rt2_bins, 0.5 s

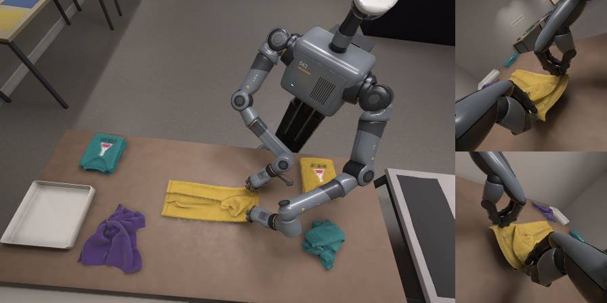R 481 70 75, 7 -3 -100, 89 -45 8, 0, tips 17 44 121, 25 59 125, 6 59 124, -13 53 121. L 585 158 75, 1 -9 -100, -23 97 -9, 0, tips 18 -44 121, 24 -58 125, 6 -56 124, -13 -51 121. Base. Camera 891 160 1085, -41 -28 -87, -67 74 7

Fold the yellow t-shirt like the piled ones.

0 128 128 162 128 128 128 255 128 128 128 128 128 128 128 128 128 128 127 128 128 128 163 128 128 128 255 128 127 127 128 129 128 128 128 128 128 128 128 128 128 128
